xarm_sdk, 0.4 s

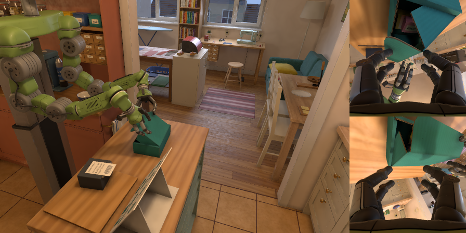R 593 -92 182, 35 43 -83, -27 90 35, 64, tips 19 -40 146, 18 41 147, -18 40 147, -18 -40 147. L 549 73 164, 33 -75 -57, 94 29 17, 64, tips 18 40 147, 18 -40 146, -18 -40 147, -18 40 147. Base. Camera 883 -1007 808, -13 85 -51, 98 17 3
right.set_servo_cartesian([593.4, -92.1, 182.0, 157.3, 25.8, -173.3])
right.set_gripper_position(435)
right.move_thumb(18.8, -39.9, 146.4)
right.move_index(18.4, 40.6, 146.7)
right.move_middle(-18.4, 40.2, 146.8)
right.move_ring(-18.4, -40.4, 146.7)
left.set_servo_cartesian([549.4, 73.1, 163.8, 163.8, 53.3, 93.8])
left.set_gripper_position(429)
left.move_thumb(17.9, 40.1, 146.6)
left.move_index(18.4, -39.5, 146.4)
left.move_middle(-18.4, -40.1, 146.6)
left.move_ring(-18.4, 40.2, 146.6)
base.move(0.0, 0.0, 0.0)

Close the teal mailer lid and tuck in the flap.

right.set_servo_cartesian([657.2, -56.0, 152.0, 164.7, 16.2, -179.7])
right.set_gripper_position(432)
right.move_index(18.4, 39.9, 146.7)
right.move_middle(-18.4, 41.2, 146.7)
right.move_ring(-18.4, -40.5, 147.1)
left.set_servo_cartesian([550.4, 74.7, 163.3, 165.7, 56.8, 92.5])
left.set_gripper_position(430)
left.move_thumb(18.0, 40.7, 146.6)
left.move_index(18.4, -39.5, 147.4)
left.move_middle(-18.4, -40.4, 146.6)
left.move_ring(-18.4, 40.5, 146.7)
base.move(0.1, 0.0, 0.0)
